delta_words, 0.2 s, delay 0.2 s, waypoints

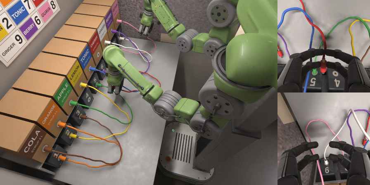R 14 719 955, -13 99 7, -45 0 -89, 24, tips 18 -20 131, 18 20 131, -18 20 131, -18 -20 131. L -149 753 539, -9 100 3, -24 1 -97, 0, tips 18 9 130, 18 -6 131, -18 -14 130, -18 14 130. Base. Camera 1721, -3 83 56, 100 4 0

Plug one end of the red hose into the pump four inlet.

R right 0 open 1t500500499i500500500m500500500r500500500 L left 71 down 54 near 13 tipnear 10 cw 1 tipleft 3t500481486i500527476m500528479r500472479 B500500500
